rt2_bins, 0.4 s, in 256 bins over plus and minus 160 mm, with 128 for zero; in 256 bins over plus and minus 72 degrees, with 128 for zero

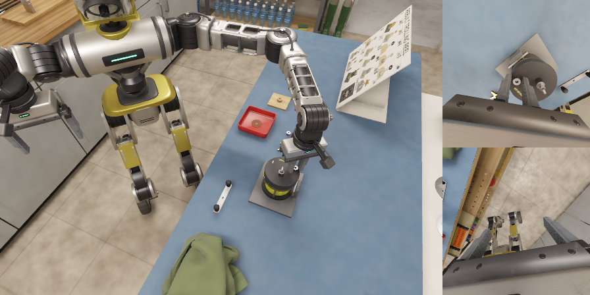R 344 -211 309, 0 0 -100, 0 -100 0, 110. L 531 377 121, 0 0 -100, -14 -99 0, 22. Base. Camera 862 25 793, -57 21 -79, 36 93 -2

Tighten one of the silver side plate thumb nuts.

0 128 128 128 128 128 128 0 128 127 128 128 128 216 204 128 128 128
